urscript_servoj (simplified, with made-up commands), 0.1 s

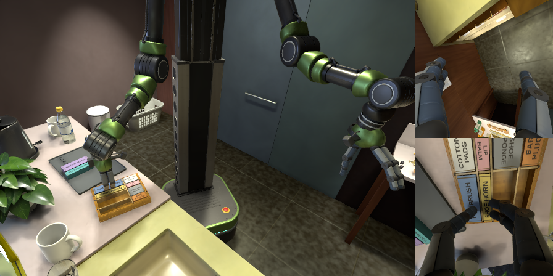R joints 43 4 63 -32 -92 -49, 286 -488 72, 1 0 -100, 97 22 0, 21, tips 0 -21 146, 12 17 147, -12 17 147. L joints 0 37 56 0 -104 0, 727 221 305, 48 0 -88, -88 0 -48, 126, tips 0 75 145, 12 -74 147, -12 -74 147. Torso joints 821. Base. Camera 1002 -383 711, -78 32 -54, 35 94 6
right: servoj([0.7432, 0.0777, 1.1024, -0.5569, -1.6082, -0.8628])
right: rq_move(213)
right: set_thumb([0.000, -0.021, 0.146])
right: set_index([0.012, 0.017, 0.147])
right: set_middle([-0.012, 0.017, 0.147])
left: servoj([0.0001, 0.6445, 0.9788, -0.0002, -1.8214, -0.0002])
left: rq_move(0)
left: set_thumb([0.000, 0.075, 0.145])
left: set_index([0.012, -0.074, 0.147])
left: set_middle([-0.012, -0.074, 0.147])
set_torso([0.821])
set_base([0.000, 0.000, 0.0000])

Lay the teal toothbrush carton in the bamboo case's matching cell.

right: servoj([0.8355, 0.0426, 1.1585, -0.6121, -1.5522, -0.9866])
right: rq_move(214)
right: set_thumb([0.000, -0.020, 0.146])
right: set_middle([-0.012, 0.018, 0.147])
set_base([0.000, 0.000, 0.0002])
